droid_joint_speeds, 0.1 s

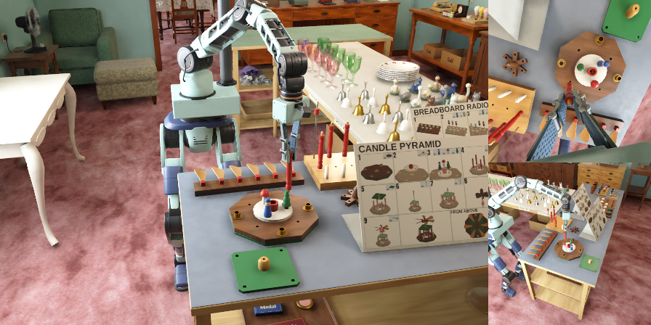R joints -39 52 -33 65 27 70 -23, 607 234 188, -1 0 -100, 50 -86 0, 16. Torso joints 357. Base. Camera 1815 -101 794, -88 14 -45, 17 99 -2

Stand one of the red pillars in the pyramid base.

[0.03, 0.04, 0.04, 0.04, 0.00, -0.09, -0.02, 0.94, -0.010, 0.000, 0.000, 0.00]
